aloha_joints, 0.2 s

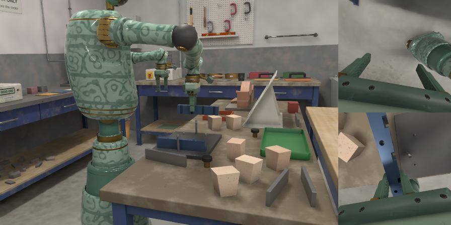R joints 87 42 -107 114 102 -86 -53, 390 -174 124, -2 0 -100, -45 -89 1, 25. L joints 13 71 -18 124 107 -114 44, 336 376 160, 0 -1 -100, -53 -85 1, 110. Torso joints 406. Base. Camera 53 -1455 368, 17 97 -19, 98 -18 -3
[0.224, 1.235, -0.316, 2.165, 1.871, -1.988, 0.765, 1.00, 1.523, 0.727, -1.876, 1.987, 1.776, -1.508, -0.922, 0.23, 0.406, 0.000, 0.000, 0.000]

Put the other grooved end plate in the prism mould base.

[0.215, 1.239, -0.311, 2.167, 1.867, -1.982, 0.761, 1.00, 1.527, 0.891, -1.900, 2.115, 1.713, -1.503, -0.906, 0.00, 0.407, 0.000, 0.000, 0.000]
